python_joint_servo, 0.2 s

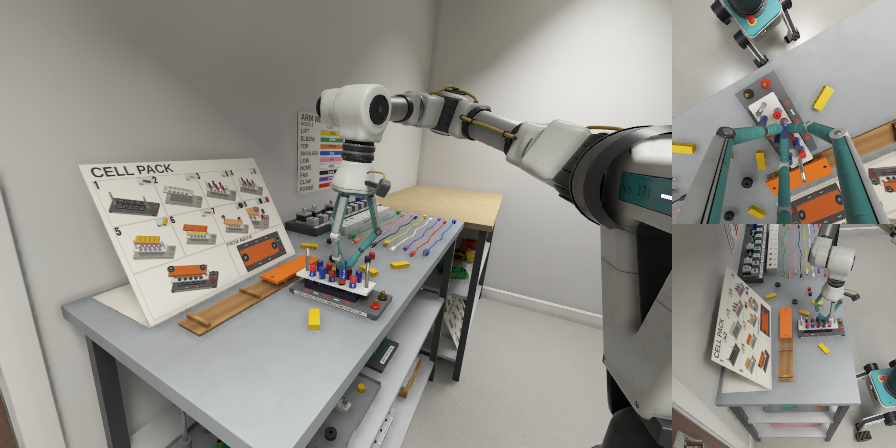R joints 123 47 -108 115 -77 84 -139, 460 -140 90, 7 -2 -100, 92 40 6, 9, tips 0 -9 199, 9 6 199, -10 7 199. Torso joints 257. Base. Camera 278 393 325, 35 -90 -27, -93 -37 5
arm.servo_j([2.151, 0.828, -1.881, 2.011, -1.352, 1.465, -2.420])
arm.gripper.move(0.009)
arm.move_thumb(0.000, -0.009, 0.199)
arm.move_index(0.009, 0.006, 0.199)
arm.move_middle(-0.010, 0.007, 0.199)
torso.move(0.257)
base.move(0.000, 0.000, 0.000)

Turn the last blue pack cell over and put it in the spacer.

arm.servo_j([2.138, 0.828, -1.887, 2.014, -1.366, 1.454, -2.416])
arm.gripper.move(0.000)
arm.move_thumb(0.000, 0.002, 0.195)
arm.move_index(-0.009, -0.004, 0.191)
arm.move_middle(0.008, -0.003, 0.191)
